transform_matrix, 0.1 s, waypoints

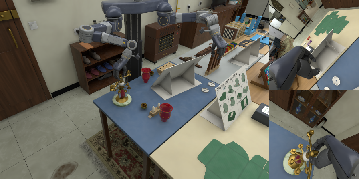R 423 -272 219, 0 1 -100, 30 -96 -1, 18, tips 14 30 124, 23 63 125, 5 63 124, -10 43 56, -22 42 51. L 581 359 352, 0 5 -100, -99 -15 -1, 12, tips 15 -28 124, 15 -66 125, 6 -43 74, -10 -40 66, -21 -39 60. Base. Camera 1410 -500 917, -74 25 -63, 32 95 0
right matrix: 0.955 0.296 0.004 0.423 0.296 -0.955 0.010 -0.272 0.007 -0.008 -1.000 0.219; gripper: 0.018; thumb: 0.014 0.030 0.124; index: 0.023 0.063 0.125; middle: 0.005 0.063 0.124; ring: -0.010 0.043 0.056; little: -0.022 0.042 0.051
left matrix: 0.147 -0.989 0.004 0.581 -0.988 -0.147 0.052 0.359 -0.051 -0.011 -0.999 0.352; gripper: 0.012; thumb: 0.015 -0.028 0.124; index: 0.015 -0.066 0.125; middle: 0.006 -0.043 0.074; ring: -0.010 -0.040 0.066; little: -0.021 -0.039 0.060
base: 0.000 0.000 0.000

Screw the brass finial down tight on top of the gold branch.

right matrix: 0.998 -0.056 -0.001 0.423 -0.056 -0.998 0.002 -0.273 -0.002 -0.002 -1.000 0.219; gripper: 0.004; thumb: 0.018 0.053 0.116; index: 0.022 0.050 0.121; middle: 0.005 0.054 0.120; little: -0.021 0.040 0.052
left matrix: 0.145 -0.989 0.011 0.580 -0.989 -0.145 0.042 0.359 -0.040 -0.017 -0.999 0.351; thumb: 0.016 -0.027 0.124; index: 0.016 -0.066 0.125; middle: 0.006 -0.044 0.074; little: -0.022 -0.039 0.059
